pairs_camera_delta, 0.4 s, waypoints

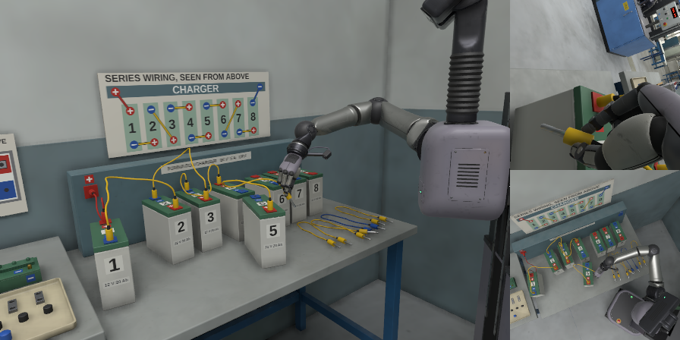R 97 66 1071, -17 95 25, -44 16 -88, 4, tips 13 26 104, 14 49 106, 6 37 54, -8 34 49. Base. Camera 503, -4 -97 -22

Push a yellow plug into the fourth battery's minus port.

position x=-97 y=-71 z=+71 rotation rx=+11.3 ry=-12.1 rz=+20.6 grip=-4 thumb thumb_x=+2 thumb_y=+16 thumb_z=-5 index index_x=+2 index_y=-16 index_z=-6 middle middle_x=+0 middle_y=+1 middle_z=-1 ring ring_x=+0 ring_y=+1 ring_z=-1 | base forward=+0 left=+0 turn_left=+0.0
